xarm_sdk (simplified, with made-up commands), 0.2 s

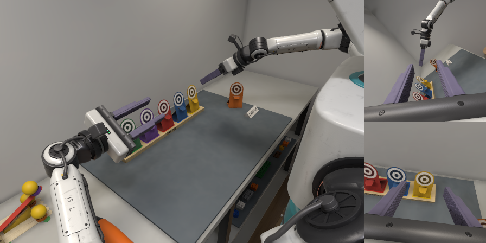R 633 -387 1022, 78 0 -63, 1 -100 0, 84. L 519 69 1099, 0 -100 1, -84 -1 -54, 50. Base. Camera 102 443 1412, 54 -65 -53, -77 -64 -1
right.set_servo_cartesian([633.4, -386.6, 1022.0, 179.9, -50.8, 0.4])
right.set_gripper_position(557)
left.set_servo_cartesian([518.7, 68.8, 1099.2, -88.6, -57.1, 178.9])
left.set_gripper_position(334)
base.move(0.0, 0.0, 0.0)

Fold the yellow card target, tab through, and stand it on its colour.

finish()
